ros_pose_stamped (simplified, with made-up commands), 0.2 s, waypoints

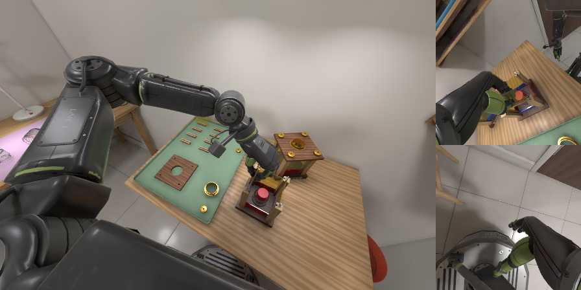R -63 -312 445, 37 52 -77, -38 -67 -64, 96, tips 15 -12 123, 21 106 124, 4 106 125, -13 107 122, -28 104 102. L 345 -10 1040, 3 1 -100, 16 99 1, 0, tips 15 -39 124, 24 -52 125, 7 -53 125, -10 -42 56, -22 -42 51. Base. Head 19 48. Camera 95 24 1424, 63 22 -74, 32 -95 0
right_pose: {position: {x: -0.0632, y: -0.3118, z: 0.4448}, orientation: {x: -0.907, y: 0.248, z: -0.117, w: 0.320}}
right_gripper: {position: 0.0960}
right_thumb: {thumb_x: 0.0150, thumb_y: -0.0120, thumb_z: 0.1231}
right_index: {index_x: 0.0211, index_y: 0.1057, index_z: 0.1242}
right_middle: {middle_x: 0.0040, middle_y: 0.1064, middle_z: 0.1253}
right_ring: {ring_x: -0.0125, ring_y: 0.1067, ring_z: 0.1216}
right_little: {little_x: -0.0281, little_y: 0.1044, little_z: 0.1022}
left_pose: {position: {x: 0.3453, y: -0.0104, z: 1.0402}, orientation: {x: 0.080, y: 0.997, z: 0.006, w: 0.016}}
left_gripper: {position: 0.0000}
left_thumb: {thumb_x: 0.0146, thumb_y: -0.0393, thumb_z: 0.1241}
left_index: {index_x: 0.0240, index_y: -0.0518, index_z: 0.1254}
left_middle: {middle_x: 0.0066, middle_y: -0.0531, middle_z: 0.1251}
left_ring: {ring_x: -0.0099, ring_y: -0.0425, ring_z: 0.0557}
left_little: {little_x: -0.0218, little_y: -0.0422, little_z: 0.0506}
base: {forward: 0.0000, left: 0.0000, turn_left: 0.000}
head: {pan: 0.329, tilt: 0.837}

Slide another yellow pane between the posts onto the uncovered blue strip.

right_pose: {position: {x: -0.0635, y: -0.3118, z: 0.4448}, orientation: {x: -0.907, y: 0.248, z: -0.118, w: 0.320}}
right_index: {index_x: 0.0211, index_y: 0.1056, index_z: 0.1243}
right_ring: {ring_x: -0.0126, ring_y: 0.1067, ring_z: 0.1216}
left_pose: {position: {x: 0.3462, y: -0.0089, z: 1.0406}, orientation: {x: 0.054, y: 0.998, z: 0.005, w: 0.012}}
left_thumb: {thumb_x: 0.0171, thumb_y: -0.0526, thumb_z: 0.1197}
left_index: {index_x: 0.0221, index_y: -0.0450, index_z: 0.1227}
left_middle: {middle_x: 0.0058, middle_y: -0.0457, middle_z: 0.1217}
left_ring: {ring_x: -0.0102, ring_y: -0.0423, ring_z: 0.0560}
left_little: {little_x: -0.0214, little_y: -0.0422, little_z: 0.0505}
base: {forward: 0.0000, left: -0.0001, turn_left: 0.000}
